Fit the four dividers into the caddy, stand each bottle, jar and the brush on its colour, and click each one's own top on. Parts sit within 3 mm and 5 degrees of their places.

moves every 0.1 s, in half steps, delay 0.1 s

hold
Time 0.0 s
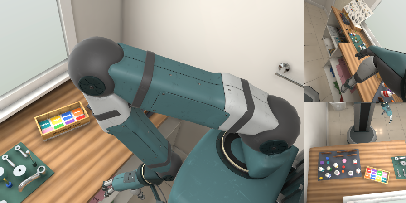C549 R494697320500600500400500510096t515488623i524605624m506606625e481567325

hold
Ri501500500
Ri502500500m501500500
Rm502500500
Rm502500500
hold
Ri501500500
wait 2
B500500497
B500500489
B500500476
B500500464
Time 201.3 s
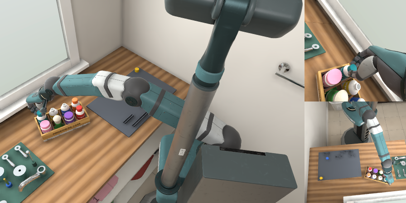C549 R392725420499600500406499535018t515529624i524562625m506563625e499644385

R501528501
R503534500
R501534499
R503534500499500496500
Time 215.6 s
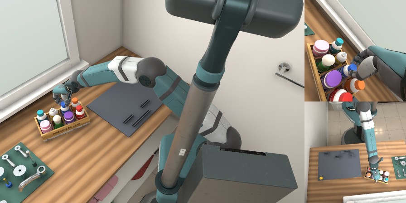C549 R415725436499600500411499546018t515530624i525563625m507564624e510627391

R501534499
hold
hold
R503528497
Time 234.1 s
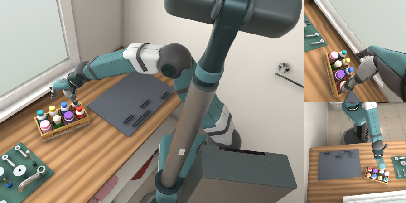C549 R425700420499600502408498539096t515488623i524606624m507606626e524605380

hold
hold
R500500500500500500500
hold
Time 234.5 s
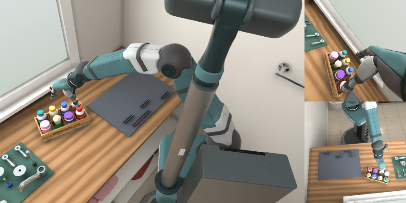C549 R425700420499600502408498539096t515488623i524606624m507606626e524605380

done
